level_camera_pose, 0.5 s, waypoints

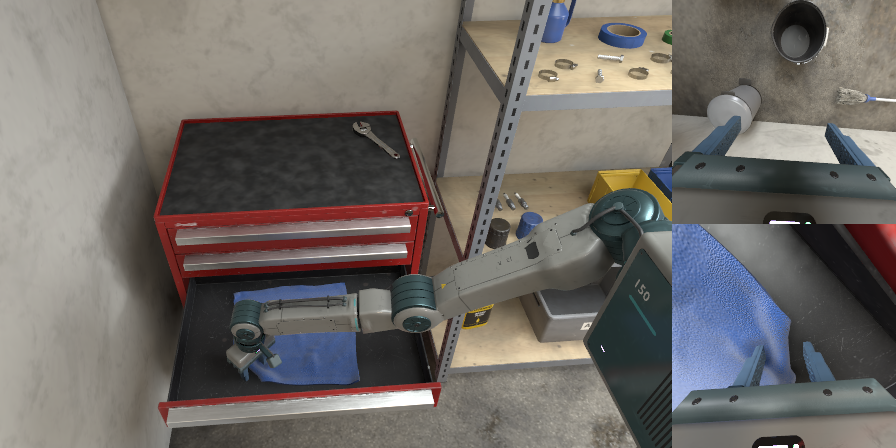R -206 1095 672, -6 100 5, -65 0 -76, 49. L -117 909 89, 0 100 0, 8 0 -100, 110. Camera 1779, 0 68 74, 100 0 0
R449774418494600505435500424049 L471727272500600500508500400110

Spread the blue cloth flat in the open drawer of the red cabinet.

R448775418493600505435500424026
